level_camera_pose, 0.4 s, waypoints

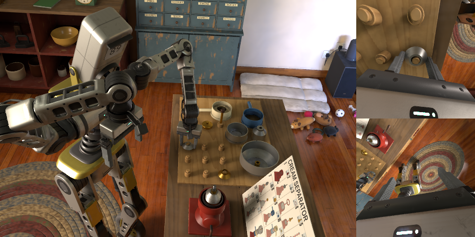R -119 706 675, 0 100 0, -57 0 -82, 110. L 97 1221 1211, 0 100 0, -97 0 25, 56. Base. Camera 2036, 3 66 75, 100 -4 0
R470676419500600500443500418110 L524805553500600500403500525056 B500500500

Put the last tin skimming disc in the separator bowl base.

L524800552500600500403500525054
